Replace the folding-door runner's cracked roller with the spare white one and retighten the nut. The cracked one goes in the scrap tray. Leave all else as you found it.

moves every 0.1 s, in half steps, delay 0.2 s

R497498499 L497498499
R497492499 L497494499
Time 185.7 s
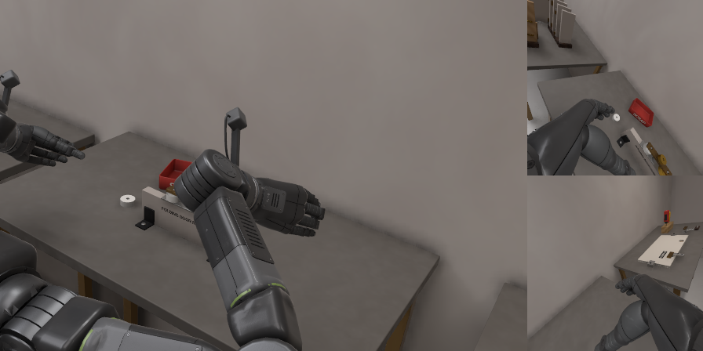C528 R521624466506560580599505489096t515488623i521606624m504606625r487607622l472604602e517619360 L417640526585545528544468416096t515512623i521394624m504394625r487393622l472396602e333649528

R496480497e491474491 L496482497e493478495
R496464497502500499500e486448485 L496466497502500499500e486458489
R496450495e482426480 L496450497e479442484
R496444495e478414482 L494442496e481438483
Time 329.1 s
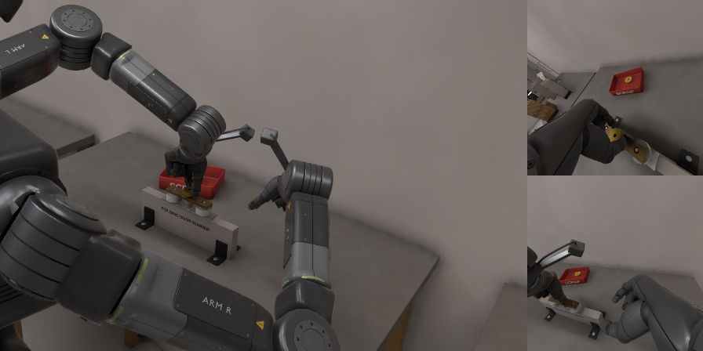C528 R515647506443574536554500584021t515522625i515572626m506544574r490540566l479539560e524637393 L477663537501600500539500408007t519468624i515436625m507455563r490457556l478458551e417583533

L496498500500500500500
hold
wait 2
L497498499500500500500
Lt492478491
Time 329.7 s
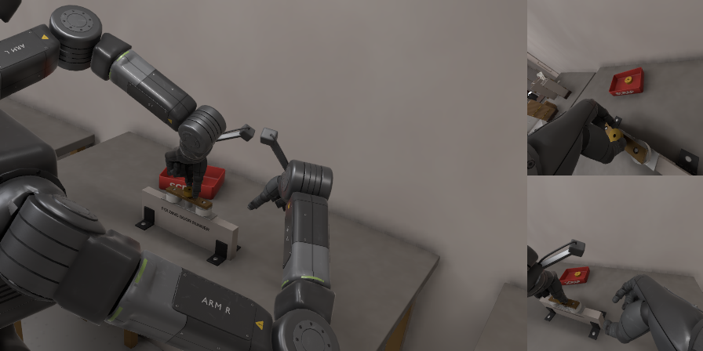C528 R515647505443574536554500584021t515522625i515572626m506544574r490540566l479539560e524637393 L477663537502600501539500408007t519468624i515436625m507455563r490457556l478458551e417583533

L496498500
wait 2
Lt496488496i503513496
Lt501500500i500500501
Lt500501500i500499500
Lt499501500i499498500
Lt499501499i500498499
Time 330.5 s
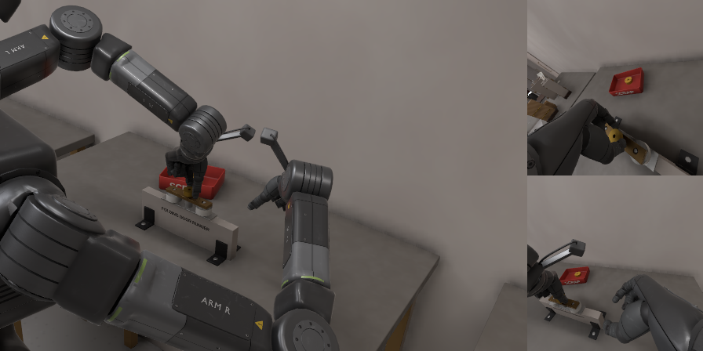C528 R514647505443574536554500584021t515522625i515572626m506544574r490540566l479539560e524637393 L477663537502600501539500408010t519470624i515434626m507455563r490457556l478458551e417583533

Lt499502500i500498500
Lt497507500i500495500m500501504r500502504l500502503
Lt496507500i500497500m500502507l500501503
Lt497506500i500498500m500502507r500502507l501502506
Lt499502500m499500506l500500503
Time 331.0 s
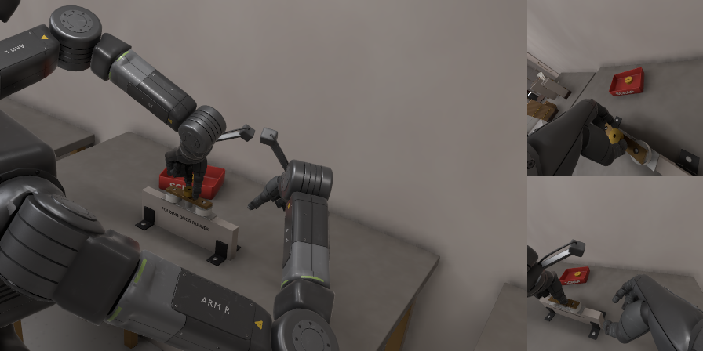C528 R514647506443574536554500584021t515522625i515572626m506544574r490540566l479539560e524637393 L477663537501600501539500408016t517475624i515430625m507456565r490458558l478459552e417583533

Lm499499504r500501504l500500503
Lt500499500m500500502r500500502l500500502
L495488498498500501500t500504500i500494500m500500502r500500502
L488470493499500503500r500500502
